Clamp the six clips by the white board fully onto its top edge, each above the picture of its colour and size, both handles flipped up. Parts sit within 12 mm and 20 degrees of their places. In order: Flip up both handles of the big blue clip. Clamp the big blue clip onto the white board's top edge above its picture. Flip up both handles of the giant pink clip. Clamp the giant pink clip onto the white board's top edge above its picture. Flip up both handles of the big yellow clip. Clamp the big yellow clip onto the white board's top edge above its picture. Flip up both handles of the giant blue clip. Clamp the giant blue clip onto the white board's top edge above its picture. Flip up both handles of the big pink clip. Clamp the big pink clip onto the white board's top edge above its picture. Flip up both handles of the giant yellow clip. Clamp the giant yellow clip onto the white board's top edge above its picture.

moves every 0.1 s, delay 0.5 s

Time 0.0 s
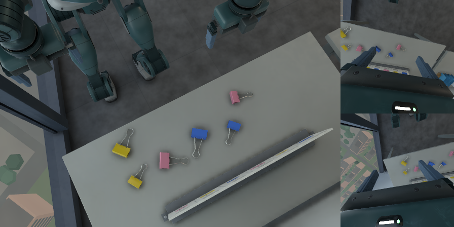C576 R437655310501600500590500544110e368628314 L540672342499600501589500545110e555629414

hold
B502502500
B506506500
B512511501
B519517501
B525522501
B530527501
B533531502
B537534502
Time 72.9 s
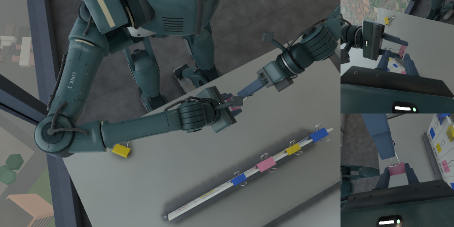C576 R548706305563571533546500411040e440665276 L552693309437571467560571537038e633657385

L486516493
L488513494
L493507496
L499501499
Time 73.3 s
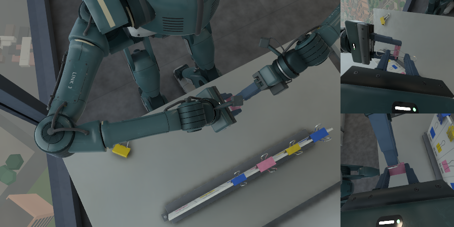C576 R548706306562571533547500411040e439665276 L551701308438571467563571533039e633661383

L510489505
L519478510
L522474512e507492525
R500500500501501501500 L519478511500500500508e505491522
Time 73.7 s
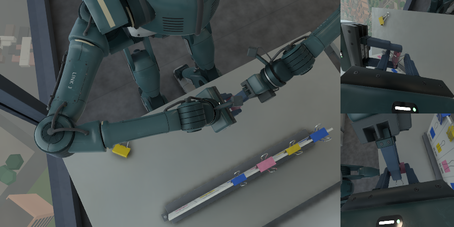C576 R548706305563571533546500411040e439665276 L545707305437571467562571533038e631663377

R500501500506507503500 L513484507
R500500500513515507500 L507491504500501500510
R500500500521525512500 L503497501503504501500
R500500500529533516500 L501499500506507502504
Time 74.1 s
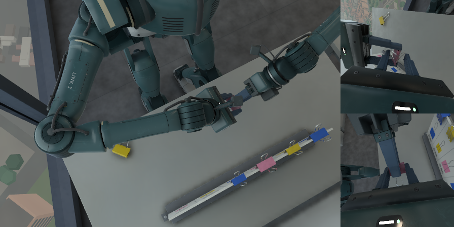C576 R548706306563571533547500411040e439665276 L548704307438571467562571533038e633662380

R500500500534538519500 L500501499508508503500
R500500500537541520500e500486501 L500501500508508503505
R500500500537543521500 L499501500507508504500
R500500500537543521500 L500500500507508504504
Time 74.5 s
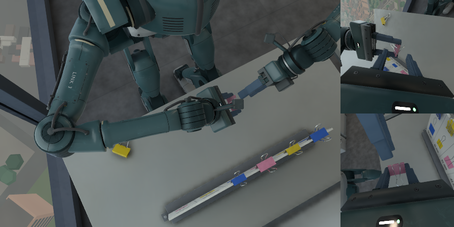C576 R548706306563570533537510408040e439664276 L554697310437571467563571533051e634659387

R500500500537543521500 L500500500507508504500
R500500500537543520500 L500500500507508504504
R500500500538543521500 L500500500507508504500
R500500500538543521500 L500499500507507504500
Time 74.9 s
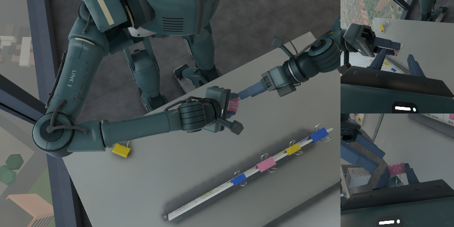C576 R548706306562571533481555419040e440660276 L554697310432571481563570533060e633661383

R500500500537542521500 L500500500504504503500
R500500500537542520500e504478505 L498502500501502501496
R500500500536541520500 L492509499
R500500500532538518500 L485515498500500500497
